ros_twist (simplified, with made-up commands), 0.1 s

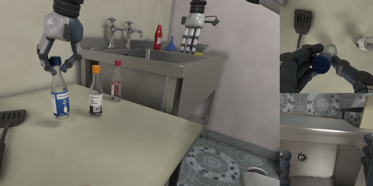R 541 -291 260, 0 0 -100, 0 100 0, 126, tips 0 -75 145, 23 74 147, 0 74 147, -23 74 147. L 830 181 193, 32 -8 -94, -55 -83 -12, 18, tips 0 15 144, 23 -14 145, 0 -20 147, -23 -14 145. Camera 429 547 296, 35 -88 -31, -91 -40 9

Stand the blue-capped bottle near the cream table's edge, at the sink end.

right_twist: {linear: {x: 0.000, y: 0.000, z: 0.000}, angular: {x: 0.00, y: 0.00, z: 0.00}}
right_gripper: {position: 0.126}
right_thumb: {thumb_x: 0.000, thumb_y: 0.000, thumb_z: 0.000}
right_index: {index_x: 0.000, index_y: 0.000, index_z: 0.000}
right_middle: {middle_x: 0.000, middle_y: 0.000, middle_z: 0.000}
right_ring: {ring_x: 0.000, ring_y: 0.000, ring_z: 0.000}
left_twist: {linear: {x: 0.002, y: 0.002, z: 0.010}, angular: {x: 0.00, y: 0.00, z: 0.00}}
left_gripper: {position: 0.003}
left_thumb: {thumb_x: 0.000, thumb_y: 0.000, thumb_z: 0.000}
left_index: {index_x: 0.000, index_y: 0.000, index_z: 0.000}
left_middle: {middle_x: 0.000, middle_y: 0.000, middle_z: 0.000}
left_ring: {ring_x: 0.000, ring_y: 0.000, ring_z: 0.000}
